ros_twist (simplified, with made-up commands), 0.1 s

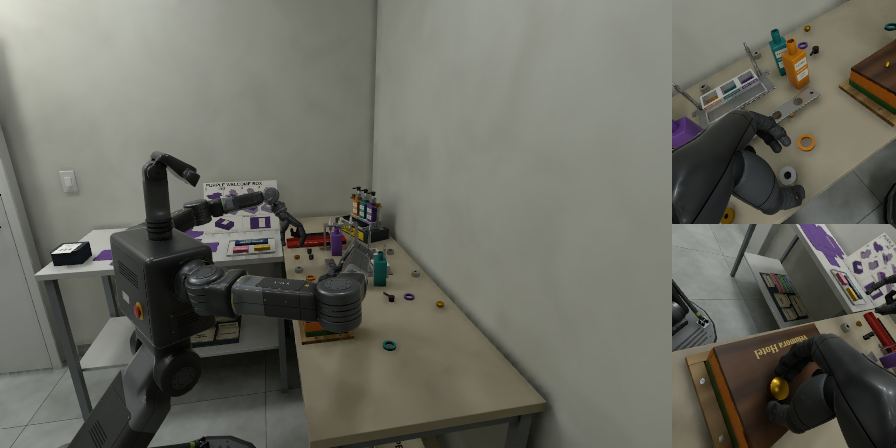R 409 -254 93, 0 0 -100, -2 100 0, 31, tips 15 24 124, 24 70 125, 7 70 125, -10 40 66, -22 39 60. L 588 142 143, -29 -18 -94, -68 73 7, 50, tips 15 -14 125, 24 -79 125, 6 -79 125, -10 -40 66, -21 -39 60. Base. Camera -337 -991 719, 69 65 -32, 69 -73 0

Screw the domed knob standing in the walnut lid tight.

right_twist: {linear: {x: 0.010, y: 0.008, z: -0.005}, angular: {x: 0.00, y: 0.01, z: 2.03}}
right_gripper: {position: 0.031}
right_thumb: {thumb_x: 0.000, thumb_y: 0.000, thumb_z: 0.000}
right_index: {index_x: 0.000, index_y: 0.000, index_z: 0.000}
right_middle: {middle_x: 0.000, middle_y: 0.000, middle_z: 0.000}
right_ring: {ring_x: 0.000, ring_y: 0.000, ring_z: 0.000}
right_little: {little_x: 0.000, little_y: 0.000, little_z: 0.000}
left_twist: {linear: {x: 0.000, y: 0.000, z: 0.000}, angular: {x: 0.00, y: 0.00, z: 0.00}}
left_gripper: {position: 0.049}
left_thumb: {thumb_x: 0.000, thumb_y: 0.000, thumb_z: 0.000}
left_index: {index_x: 0.000, index_y: 0.000, index_z: 0.000}
left_middle: {middle_x: 0.000, middle_y: 0.000, middle_z: 0.000}
left_ring: {ring_x: 0.000, ring_y: 0.000, ring_z: 0.000}
left_little: {little_x: 0.000, little_y: 0.000, little_z: 0.000}
cmd_vel: {linear: {x: 0.000, y: 0.000}, angular: {z: 0.00}}
